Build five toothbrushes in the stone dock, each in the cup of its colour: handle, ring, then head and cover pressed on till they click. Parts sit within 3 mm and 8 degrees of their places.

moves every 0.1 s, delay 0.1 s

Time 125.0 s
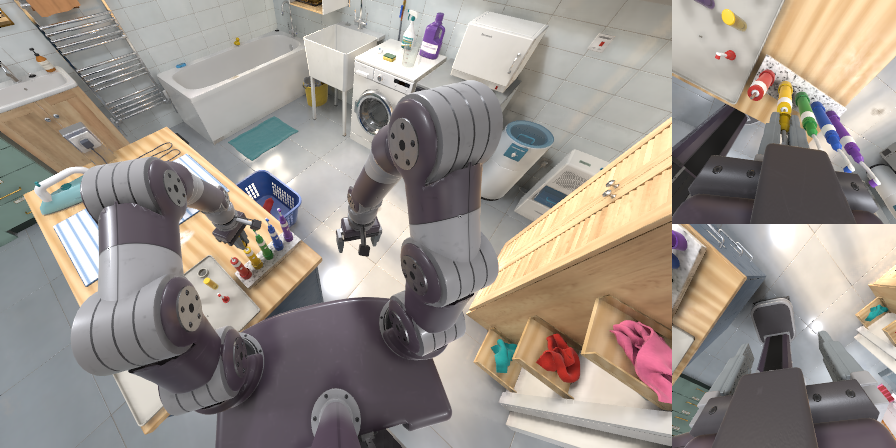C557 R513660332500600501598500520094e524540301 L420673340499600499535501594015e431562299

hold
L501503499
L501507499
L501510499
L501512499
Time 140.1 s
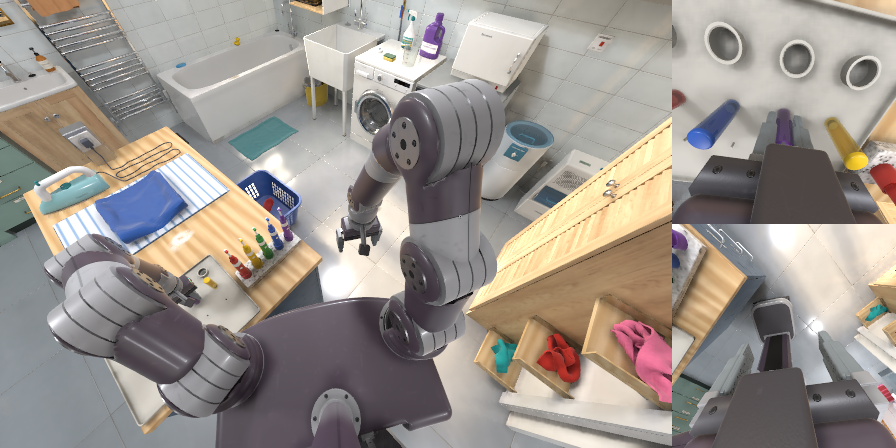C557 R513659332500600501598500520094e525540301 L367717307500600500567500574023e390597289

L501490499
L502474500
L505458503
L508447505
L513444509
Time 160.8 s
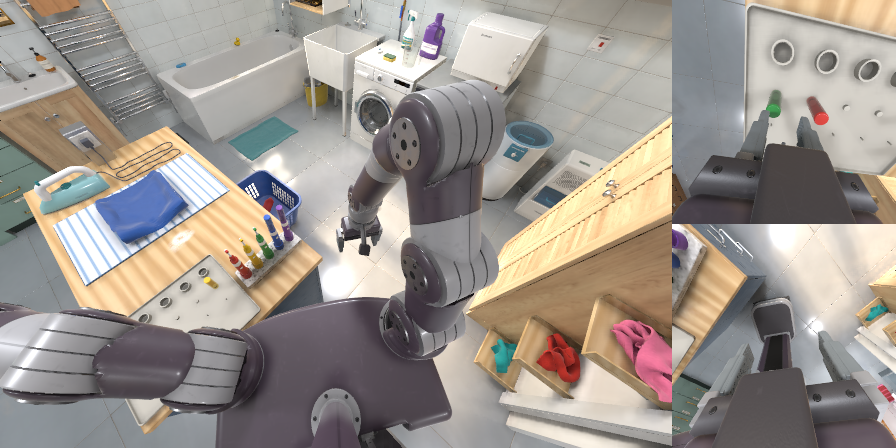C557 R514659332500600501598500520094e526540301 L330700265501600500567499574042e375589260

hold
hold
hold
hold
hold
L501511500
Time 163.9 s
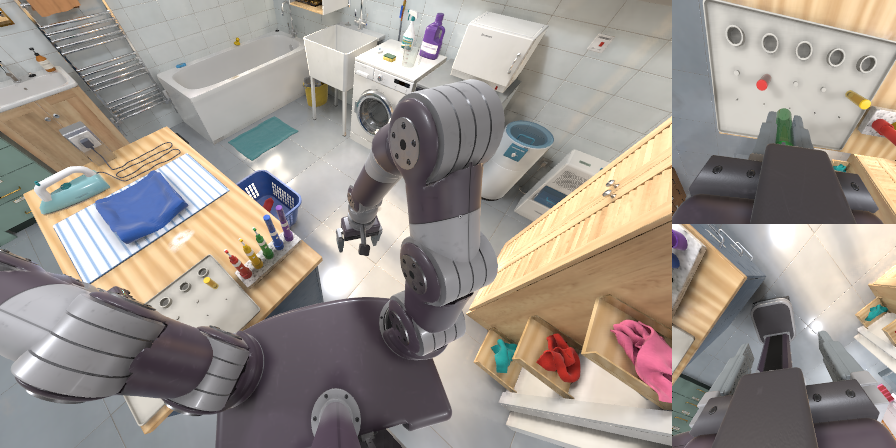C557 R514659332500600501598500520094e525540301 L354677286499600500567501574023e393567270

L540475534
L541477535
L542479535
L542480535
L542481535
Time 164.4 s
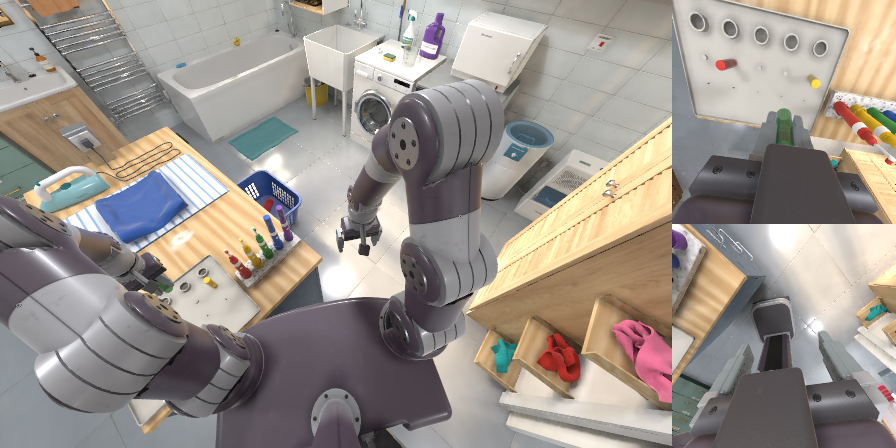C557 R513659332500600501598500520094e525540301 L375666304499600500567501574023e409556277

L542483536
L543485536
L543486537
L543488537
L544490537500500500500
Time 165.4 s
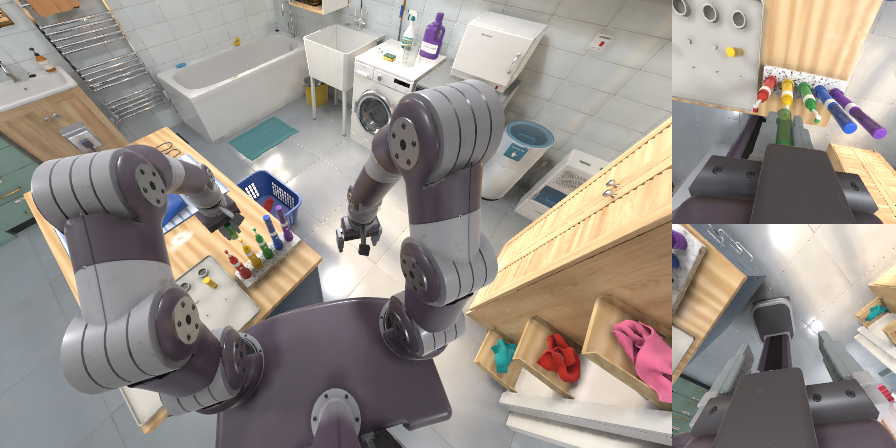C557 R513659332500600501598500520094e525540301 L420656342499600499567502574023e432552292

L528504523
L516502512
hold
hold
L500499499501500500500
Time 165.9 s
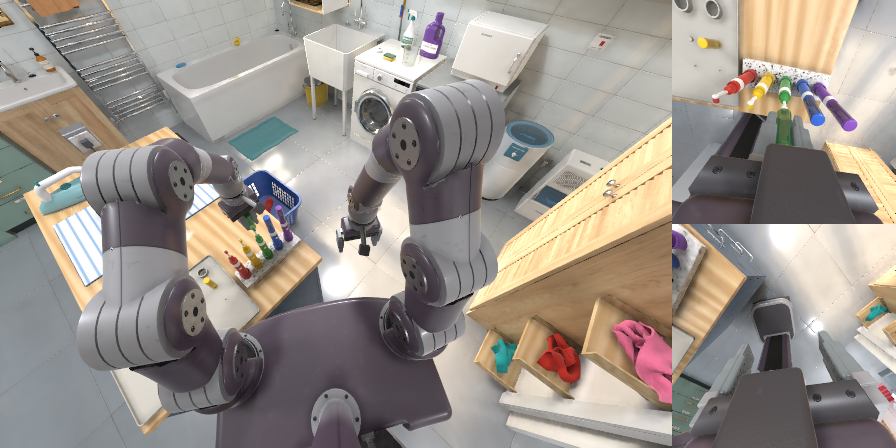C557 R513659332500600501598500520094e525540301 L429657350500600499567500574023e437556298

hold
hold
L501503499
L501507498
L501511498
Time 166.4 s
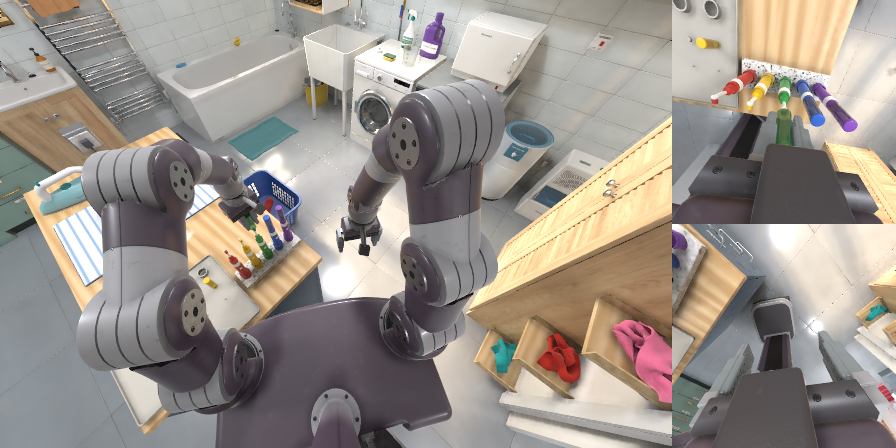C557 R513659332500600501598500520094e525540301 L430658350500600500567500574023e437556298

L500513498
L500514499
L500513499
L501508499
hold
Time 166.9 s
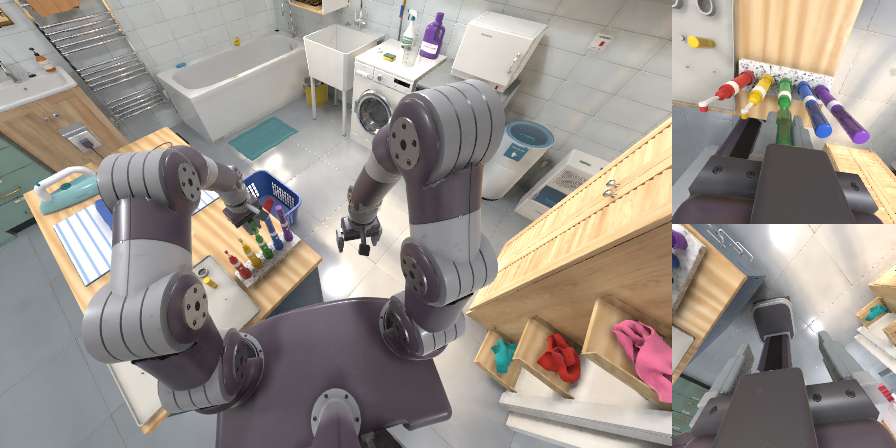C557 R513659332500600501598500520094e525540301 L430666350500600500567500574023e437559301

L500499499
hold
L500501499
L500509499
L501518499
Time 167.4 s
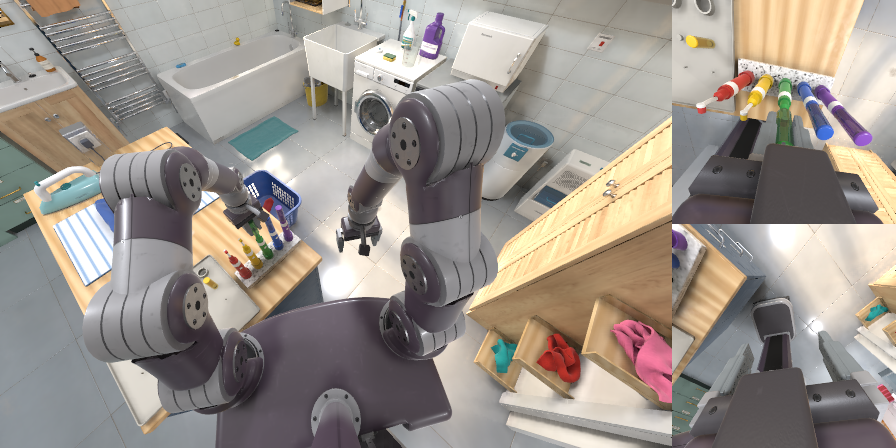C557 R513659332500600501598500520094e525540301 L430667350500600500567500574023e437560302

L501522499
L500522499
L500521498
L500518498
L501514497
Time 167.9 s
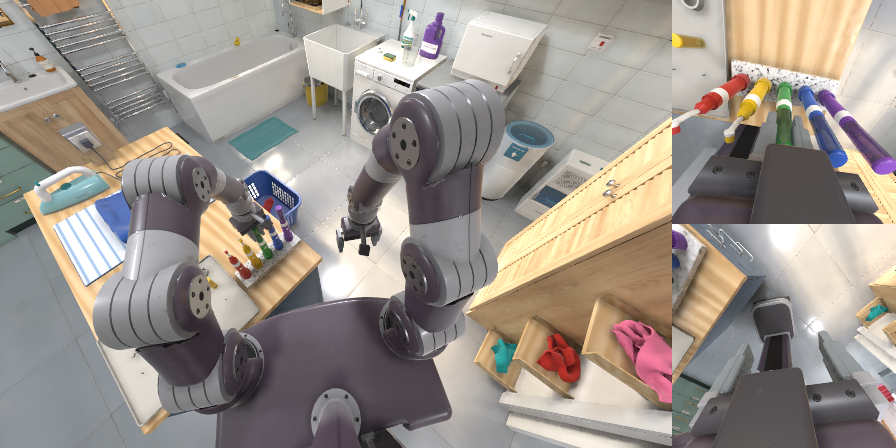C557 R513659332500600501598500520094e525540301 L430677351500600500567500574023e436566306

L500512497
L500503498
L499494498
L499492499
hold
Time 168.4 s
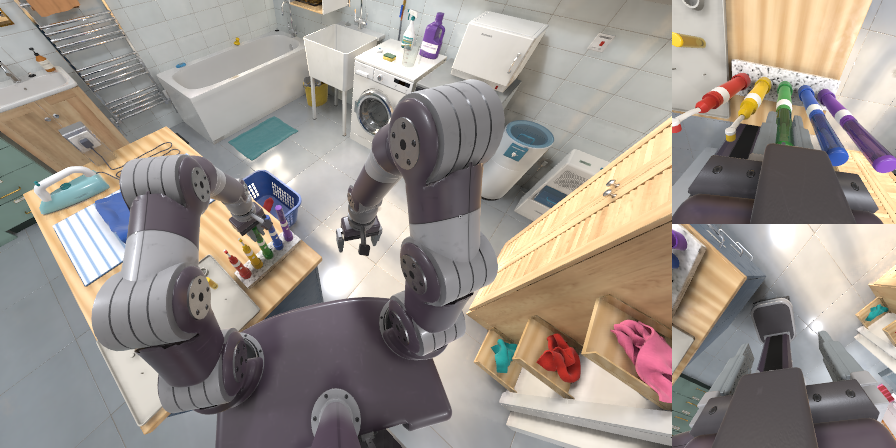C557 R513659332500600500598500520094e525540301 L430675350500600500567500574023e436566305

hold
hold
hold
hold
hold
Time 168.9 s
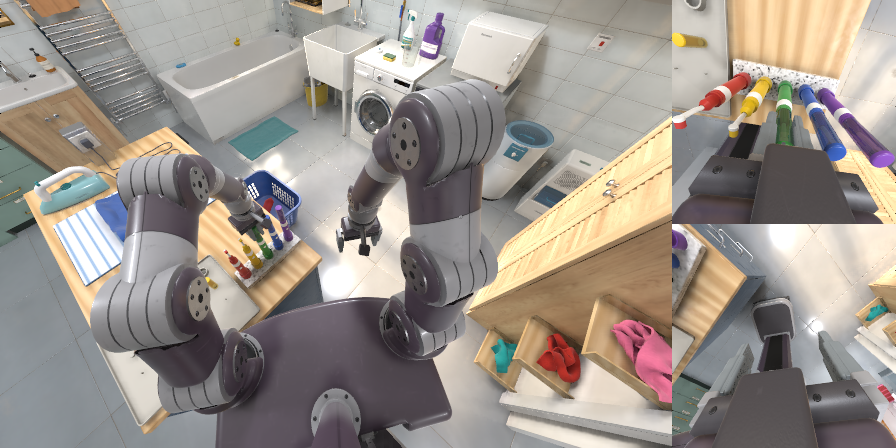C557 R513659332500600501598500520094e525540301 L430675350500600500567500574023e436565305

hold
hold
L501502499
L501506499500500500519
L500505499
hold
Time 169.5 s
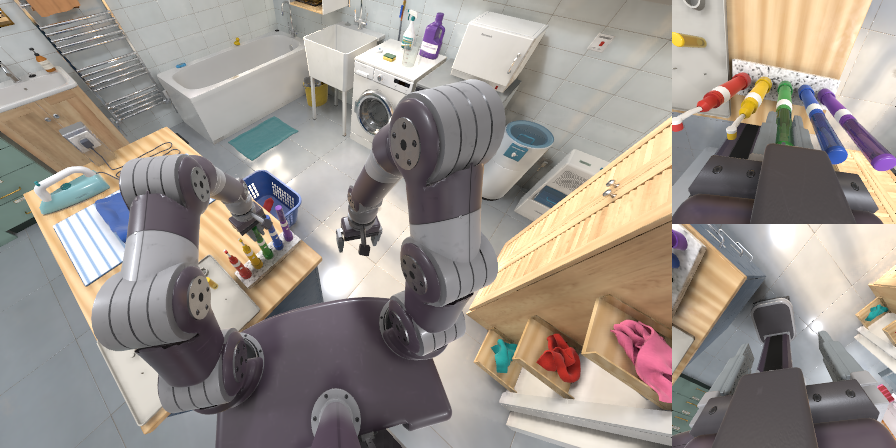C557 R513659332500600501598500520094e525540301 L430676350500600500567500574023e436566306

hold
hold
hold
L501497499
L501484499
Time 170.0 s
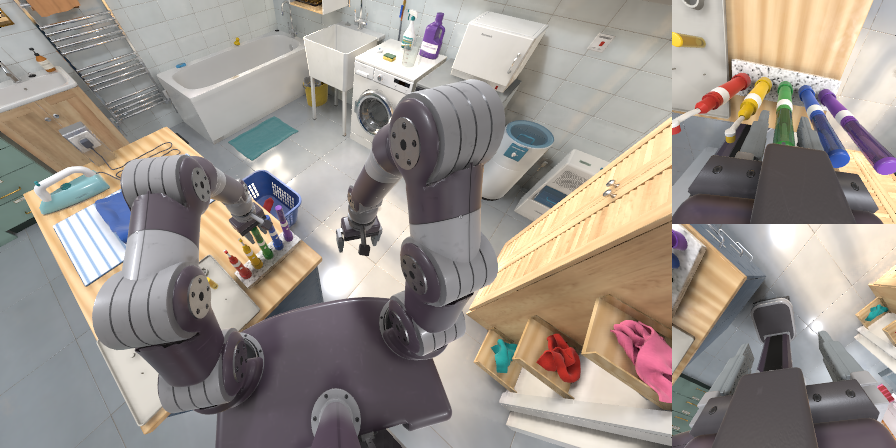C557 R513659332500600501598500520094e525540301 L430677350500600500567500574042e436566306

L500468499
L497454497
L492450494
L478462486
L465480478
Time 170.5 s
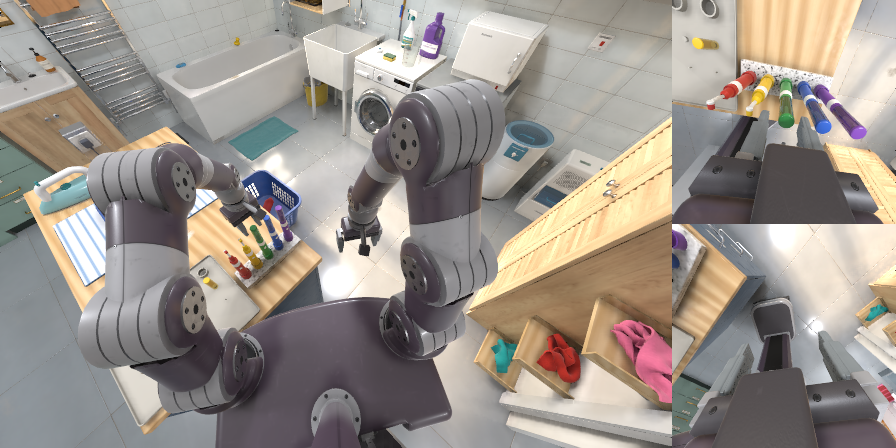C557 R513659332500600500598500520094e525540301 L428660349500600501567500574042e436556298

L458502474
L458520474
L460531475
L463535475
L465538476
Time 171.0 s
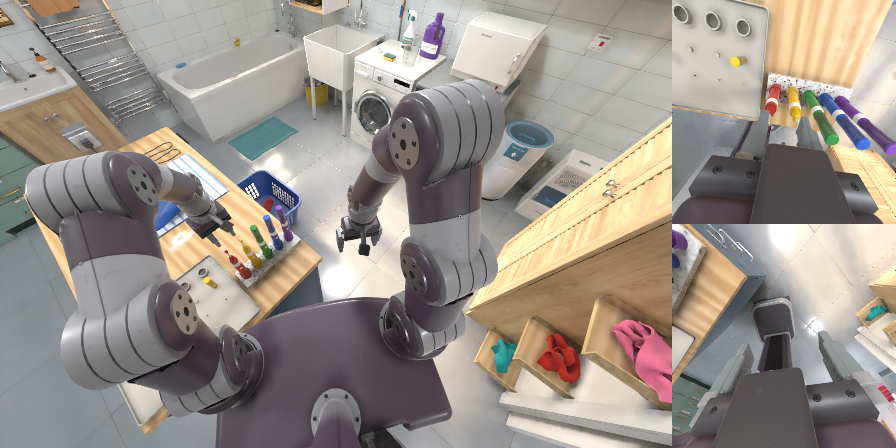C557 R513659332500600500598500520094e525540301 L408662338500600500567499574042e426555293

L467540477
L469542478
L469543480
L471545480
L473544482
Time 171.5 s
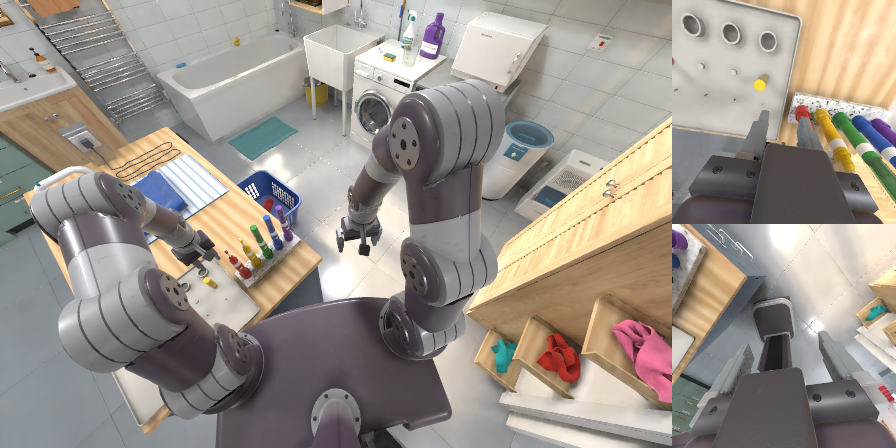C557 R513659332500600501598500520094e525540301 L390684327500600500567500574042e412568296

L479538485
L485529488
L492515493
L497505497
L501500499500500500500
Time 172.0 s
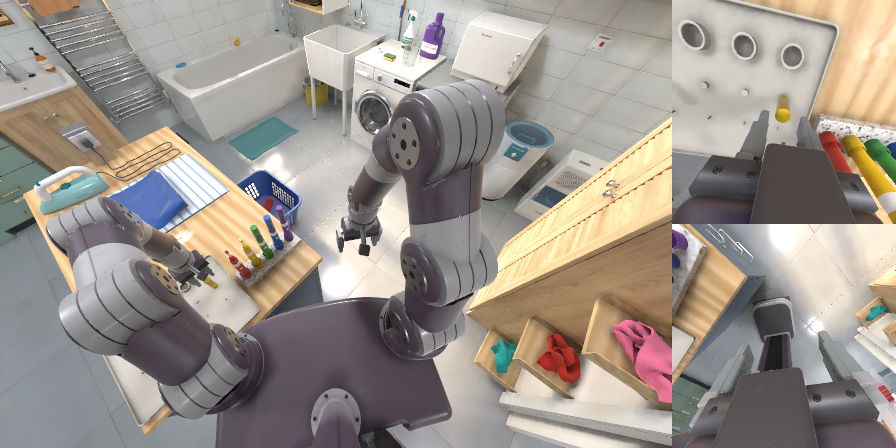C557 R514659332500600501598500520094e525540301 L380701321500600500567500574042e401582297

hold
hold
L500499499
hold
L501505499
L501516499
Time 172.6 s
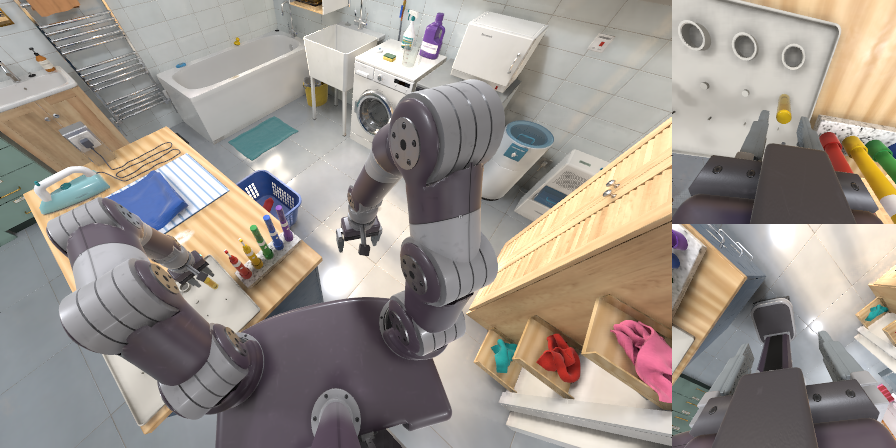C557 R513659332500600501598500520094e525540301 L380701321500600500567500574042e401582297

L501527499
L501532499
L501528499
L501520499
L501512499
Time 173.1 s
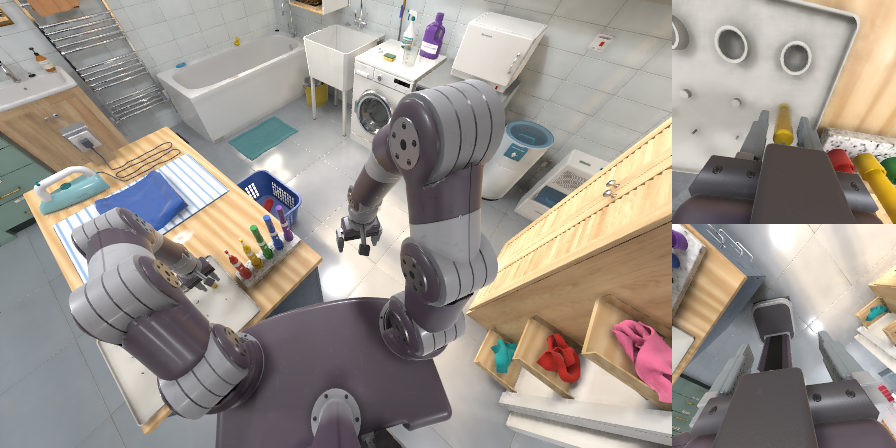C557 R513659332500600501598500520094e525540301 L380714321500600499567500574042e398593300

hold
hold
hold
L501499499500500500460
L501499499500500500460
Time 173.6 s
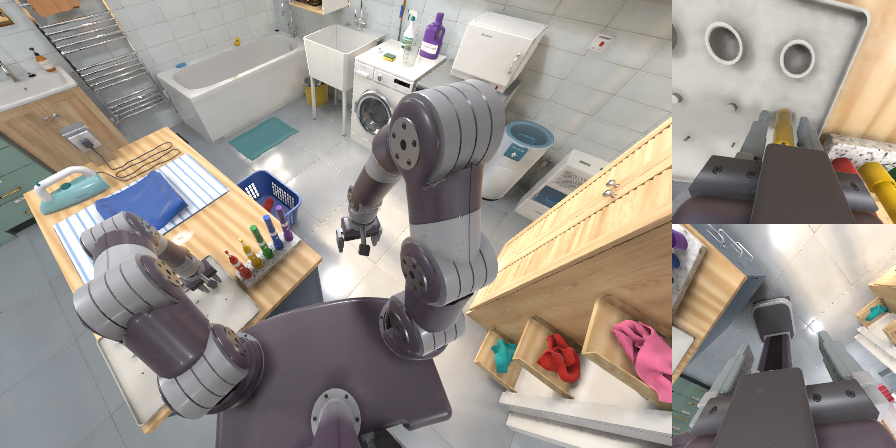C557 R513659332500600501598500520094e525540301 L380718321500600500567500574042e398596301

L501499500500500500470
hold
L501490499
L501475499
L502459500
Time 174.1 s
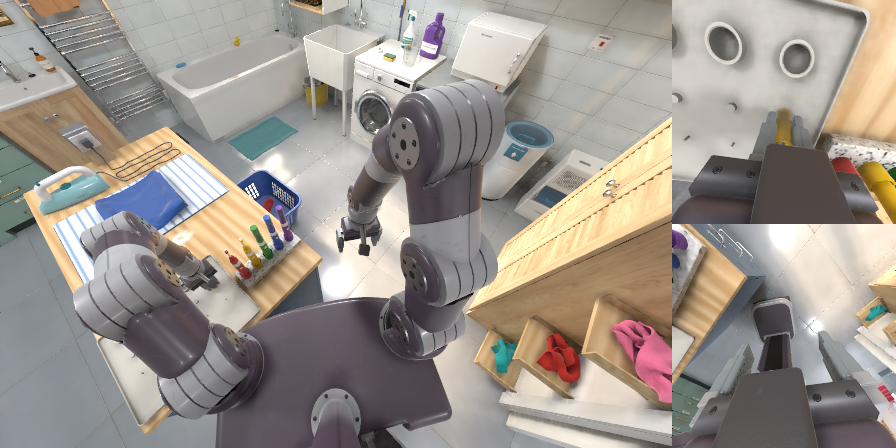C557 R513659332500600501598500520094e525540301 L380716321500600500567500574023e398595301

L505448501500500500500
L508444503
L511442505
L515443507
L519445509
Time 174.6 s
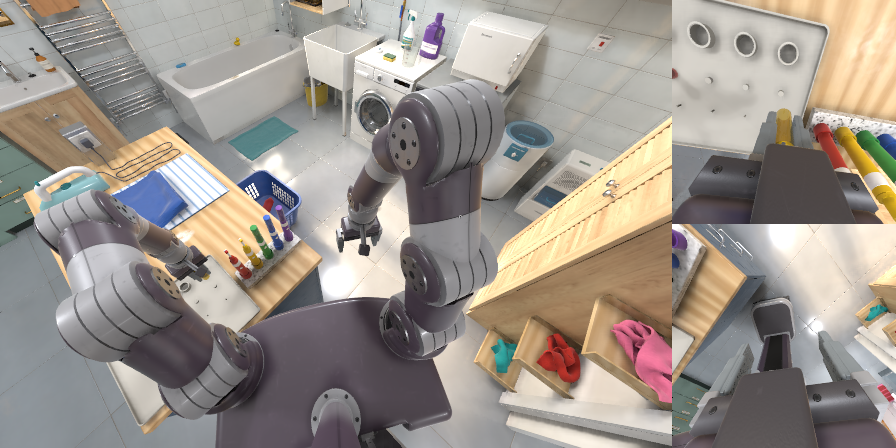C557 R513659332500600500598500520094e525540301 L383691322499600500567500574023e405574296

L524448511
L528450513
L533455516
L538459519
L544468521
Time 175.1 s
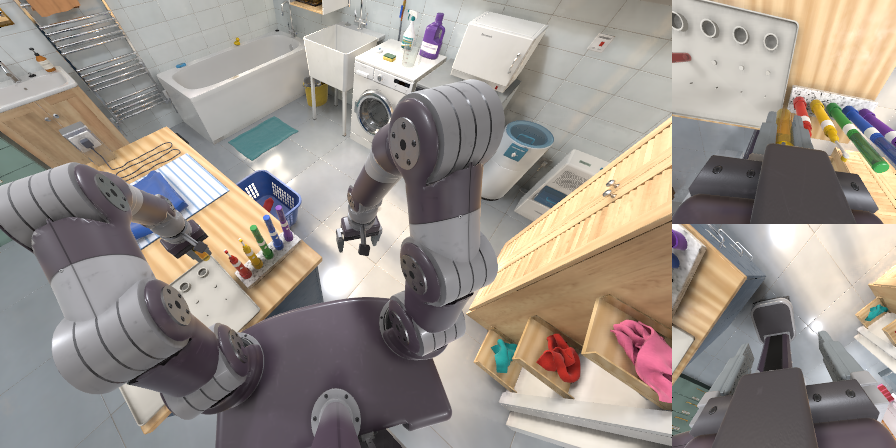C557 R513659332500600501598500520094e525540301 L395665329499600500567500574023e420556290

L548479523
L545491521500500500500
L537503517
L525507511
L512504505
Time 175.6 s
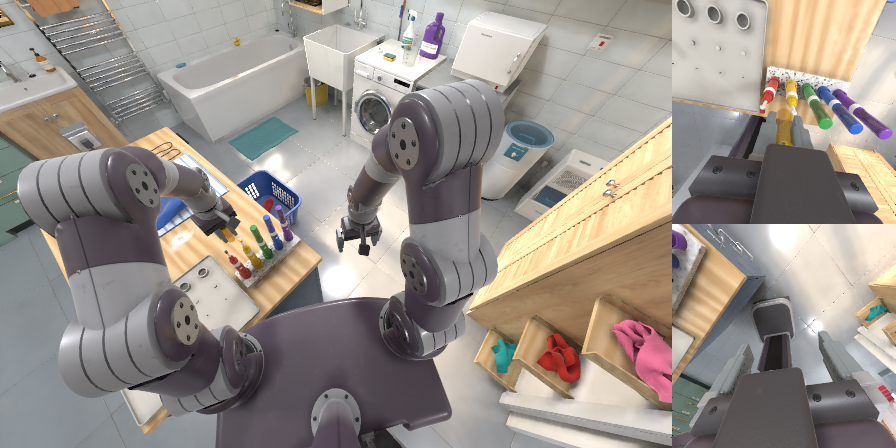C557 R513659332500600501598500520094e524540301 L417656339499600499567501574023e432552291

hold
hold
hold
L501503498
L501507498
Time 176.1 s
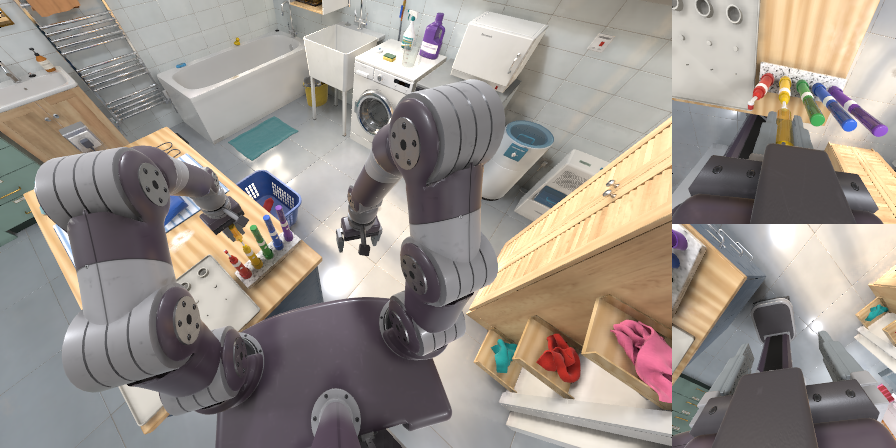C557 R513659332500600501598500520094e525540301 L420658340500600500567500574023e433552292

L501510498
L500512499
L500514499
L500514499
L501509499
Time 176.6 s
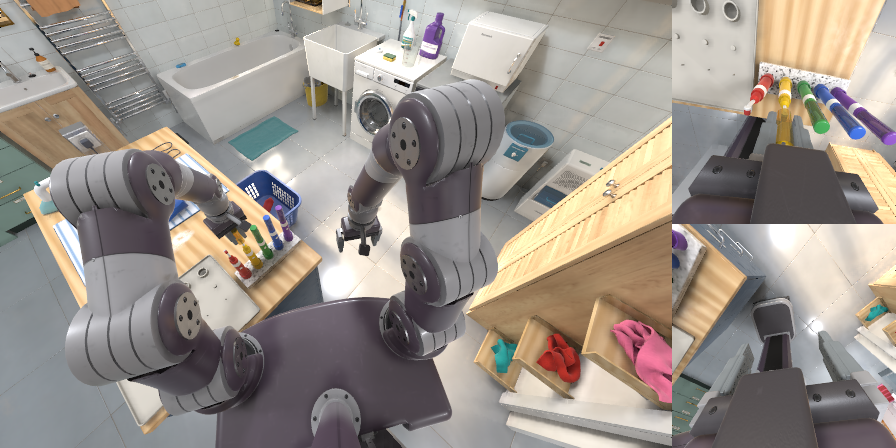C557 R513659332500600501598500520094e525540301 L420663340500600500567500574023e432555295

L501502499
hold
hold
hold
hold
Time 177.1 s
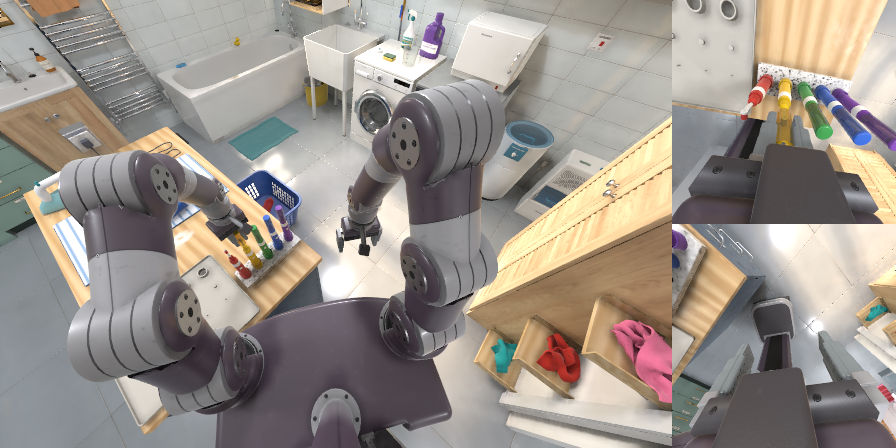C557 R513659332500600501598500520094e525540301 L420666340500600500567500574023e432556296

L500509499
L500519499
L501523499
L501522499
L501521498
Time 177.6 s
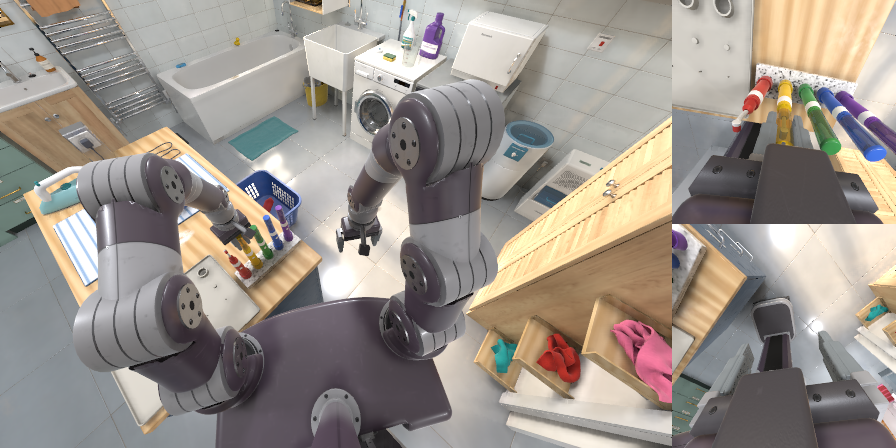C557 R513659332500600501598500520094e525540301 L420674340500600499567501574023e431560299

L500518498
L500514497
L500512497
L500504498
L499495499
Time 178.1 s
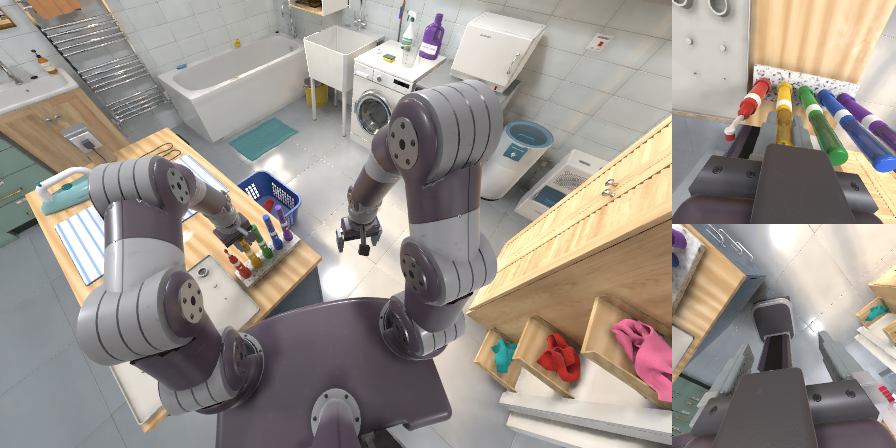C557 R513659332500600501598500520094e524540303 L420676341499600501567500574023e429563303

L500493499
L500493498
hold
hold
hold
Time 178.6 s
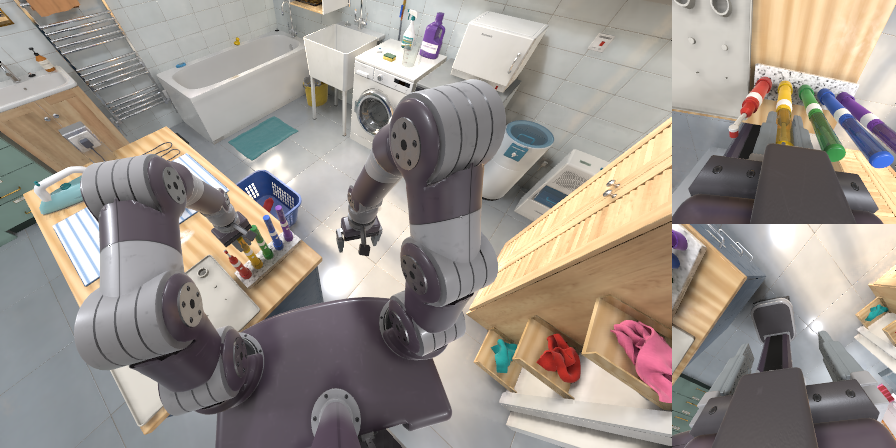C557 R513659332500600501598500520094e525540301 L420674340500600500567500574023e431561300

hold
hold
hold
L501499499
L501501499
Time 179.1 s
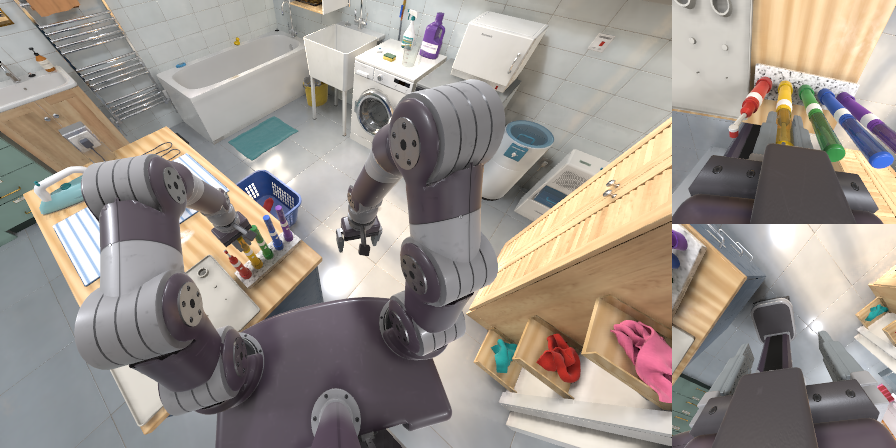C557 R513659332500600500598500520094e525540301 L420675340500600500567500574023e431561300

L501505499
L500506499500500500520
hold
hold
hold
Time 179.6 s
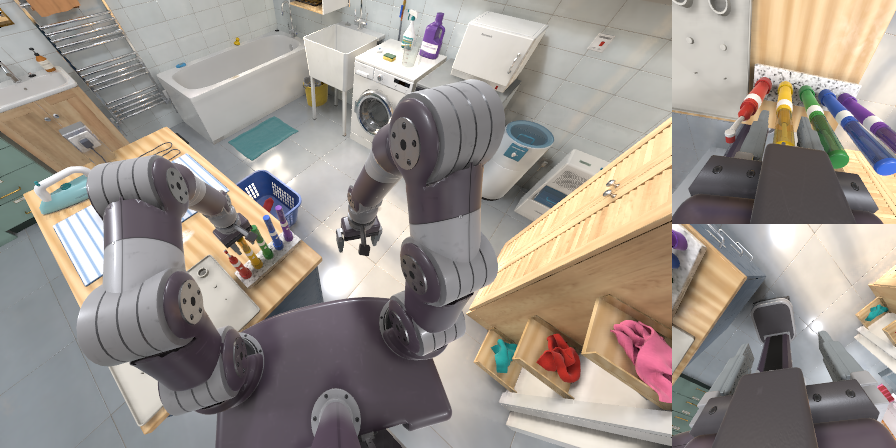C557 R513659332500600501598500520094e525540301 L420677340500600500567500574043e431563301

L501491499
L501476499
L499461498
L498452497
L489458490
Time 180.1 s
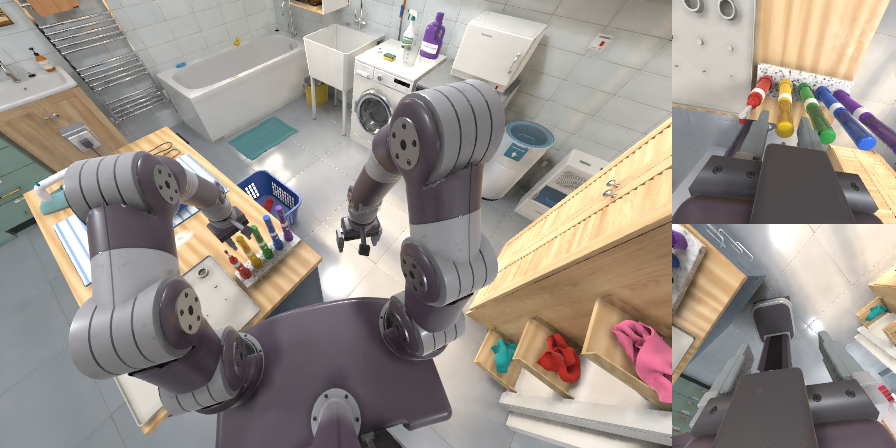C557 R513659332500600500598500520094e525540301 L420665340500600500567500574043e432557297

L473479477
L462499468
L458510465
L458515466
L460518466
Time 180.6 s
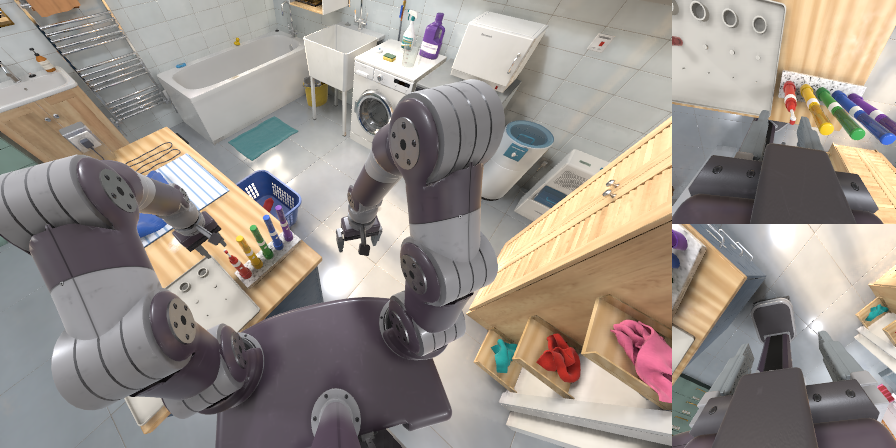C557 R513659332500600500598500520094e525540301 L404660327500600500567500574043e426551287

L461520466500500500500
L461521466
L461522466
L461523466
L461523467
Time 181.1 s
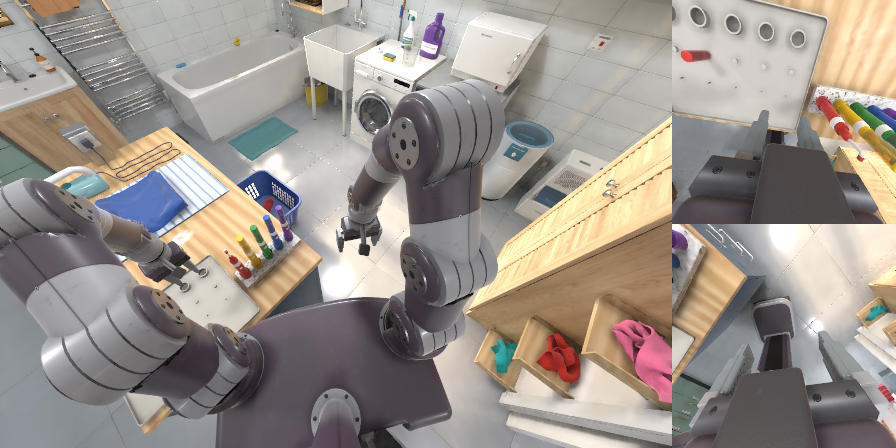C557 R513659332500600501598500520094e525540301 L382671310501600501567499574043e412556283

L462524468
L462525468
L462525467
L462525467
L463526468
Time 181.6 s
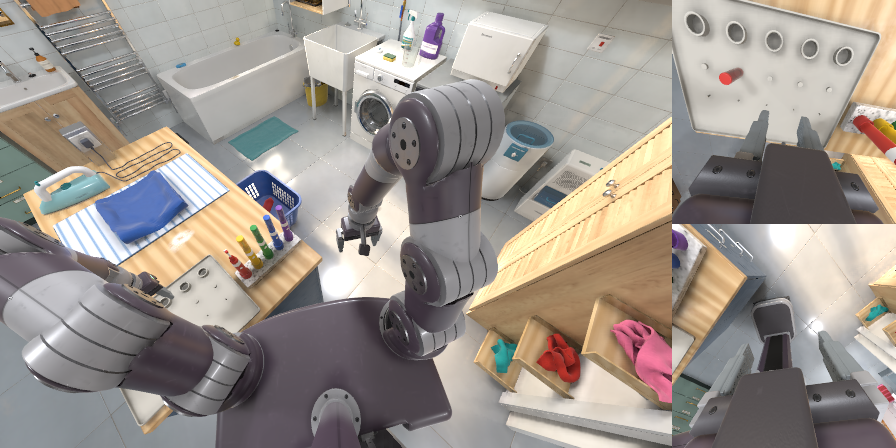C557 R513659332500600501598500520094e525540301 L362684294501600500567499574043e396567277

L463527468
L464527469
L469526473
L476523478
L485516486
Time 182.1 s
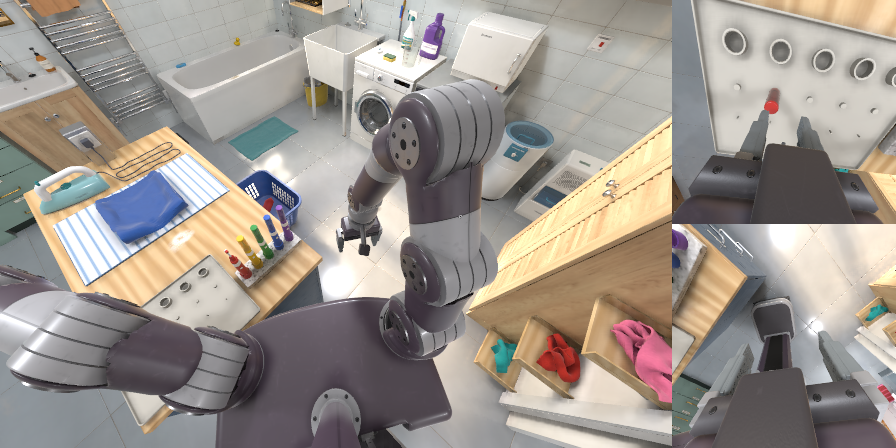C557 R514659332500600501598500520094e525540301 L344698280501600500567499574043e381582269

L494507493
hold
hold
hold
hold
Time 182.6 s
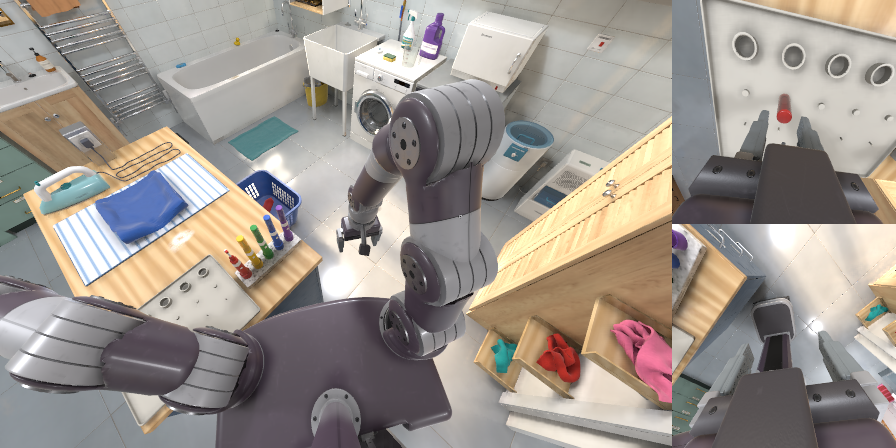C557 R514659332500600501598500520094e525540301 L340701277500600500567500574043e378587267

L501511500
L501523500
Re500500501 L502531500e496529501
L501531500
L502525499
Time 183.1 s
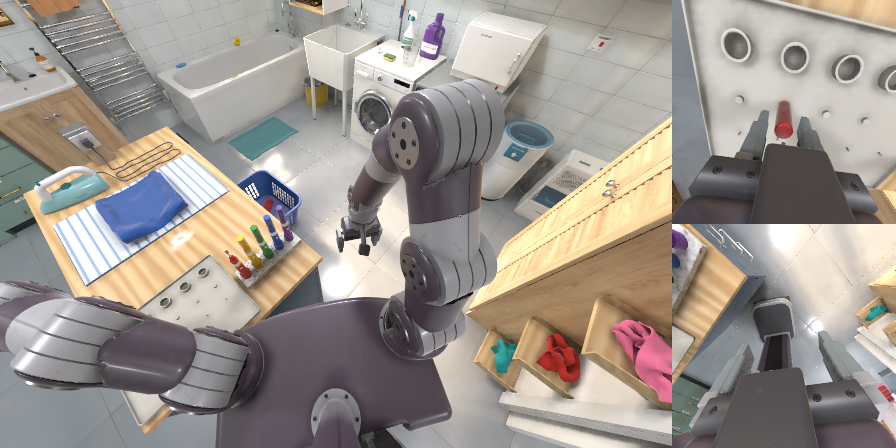C557 R514659332500600501598500520094e525540302 L341711278500600500567500574043e377594268

L502516499
L502508499
hold
hold
L501498499500500500460
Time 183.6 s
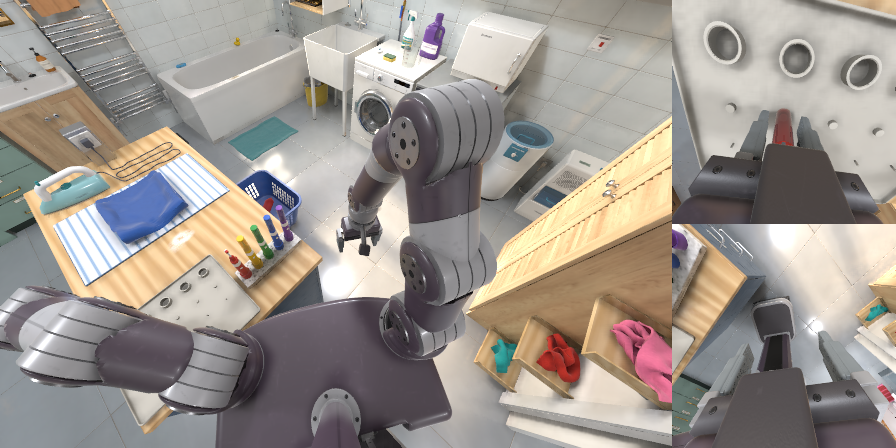C557 R514659332500600501598500520094e525540302 L341718278500600500567500574043e376601268

L501499499500500500460
L501499499500500500466
hold
L501496500
L503483501
L506468503
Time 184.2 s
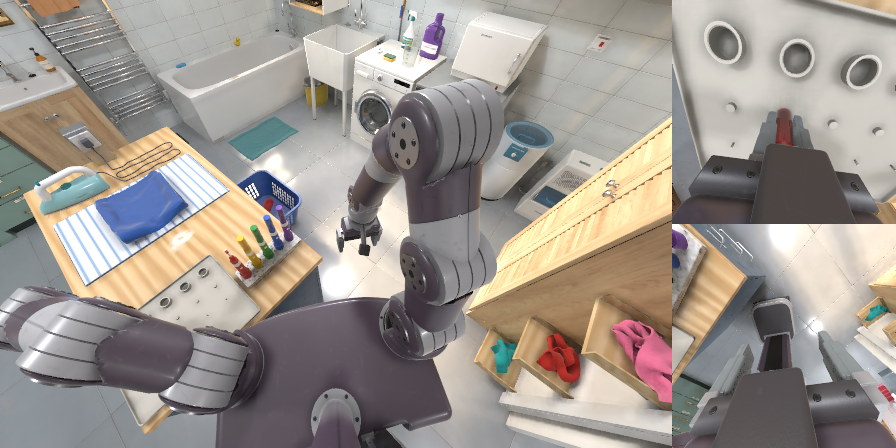C557 R514659332500600501598500520094e525540302 L341717278500600500567500574023e376601268

L513456509
L521451515
L528453521
L532457524
L535461526500501499500
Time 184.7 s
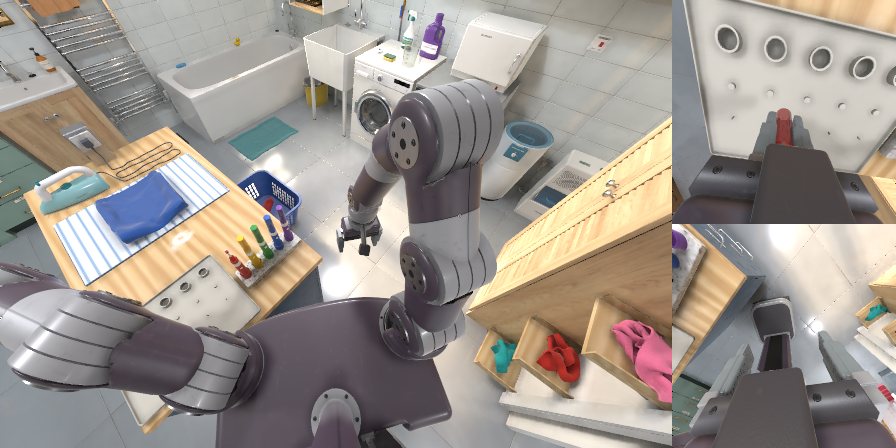C557 R514659332500600501598500520094e525540302 L348697284499600500567501574023e384581271

L537463527
L539465528
L540467529
L541468530
L542470530
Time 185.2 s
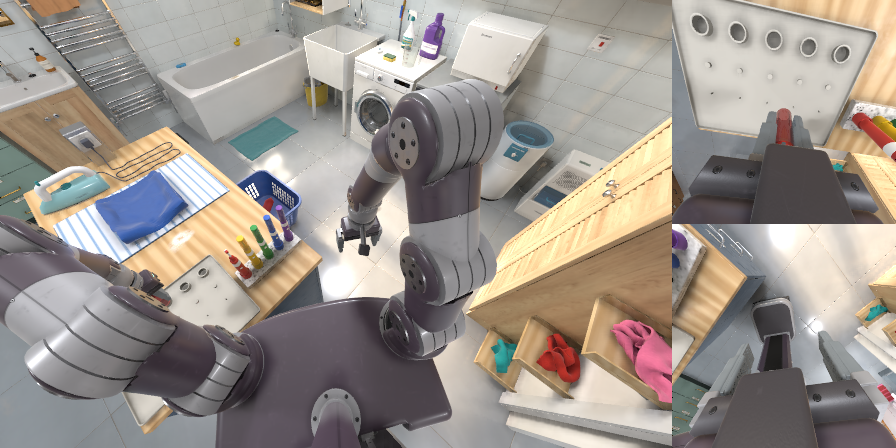C557 R513659332500600501598500520094e525540302 L367678298499600499568501573023e401563277

L543472532
L543474532
L543476532501501499500
L544479533
L545482533
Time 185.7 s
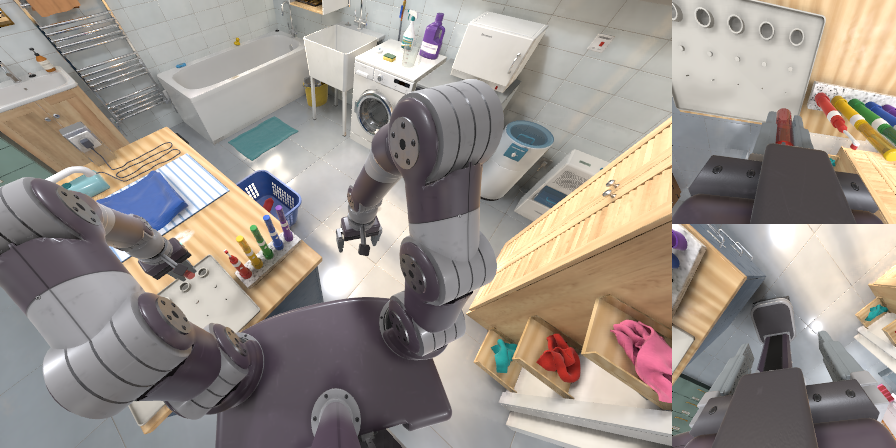C557 R513659332500600501598500520094e525540301 L389664314499600500568501573023e418553281

L544484533
L538489528500500499500
L530493522
L517497512
L507499504
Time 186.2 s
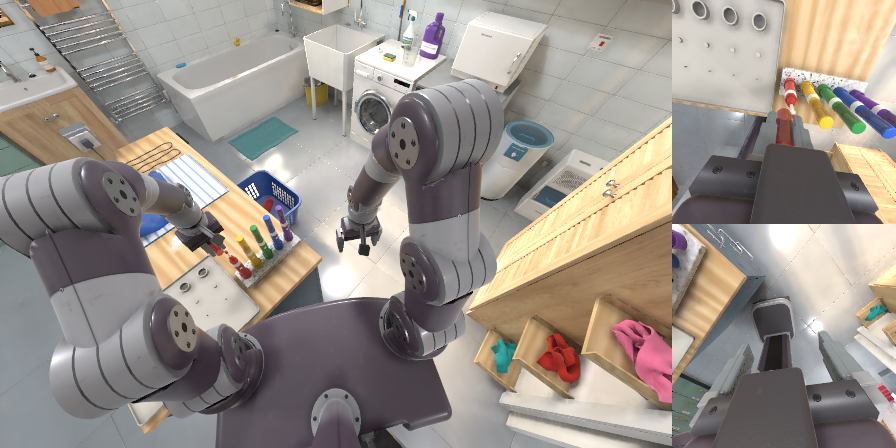C557 R513659332500600501598500520094e524540301 L409658329499600499568501573023e429551286

hold
hold
L501502499
L501506499
L501511499
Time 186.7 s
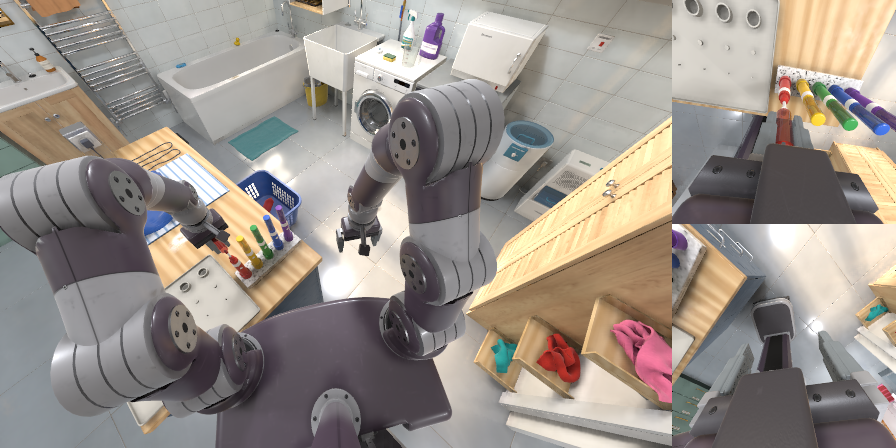C557 R513659332500600501598500520094e525540301 L411658330500600500568500573023e429551287

L501513498
L501514498
L500513499
L500508499
hold
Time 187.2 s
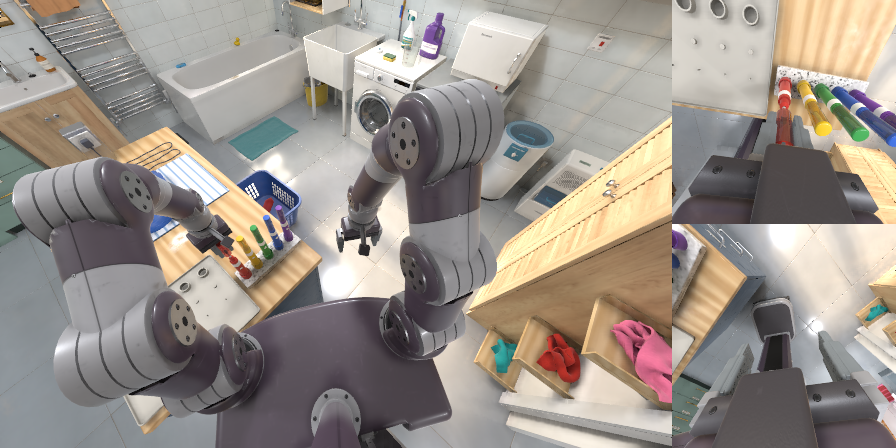C557 R513659332500600501598500520094e525540301 L411665330500600500568500573023e428554290

hold
hold
hold
L501509499
L501519499
L501524499
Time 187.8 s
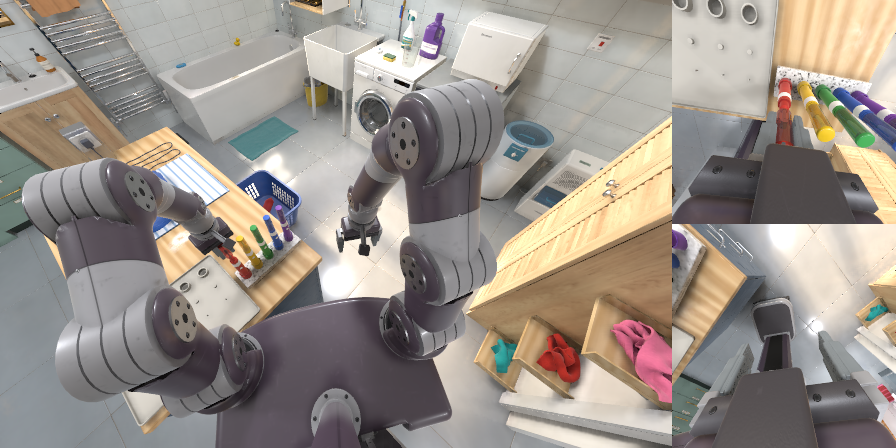C557 R513659332500600501598500520094e525540302 L411669330500600500568500573023e427555291

L500522499
L500520499
L501518498
L502514497
L501513497
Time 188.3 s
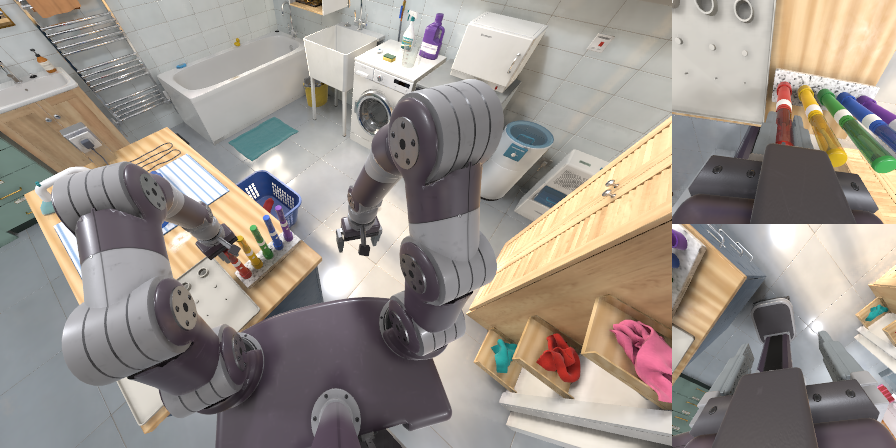C557 R513659332500600501598500520094e524540302 L410677331499600501568500573023e424561297

L500504498
L499495498
L500493499
hold
hold
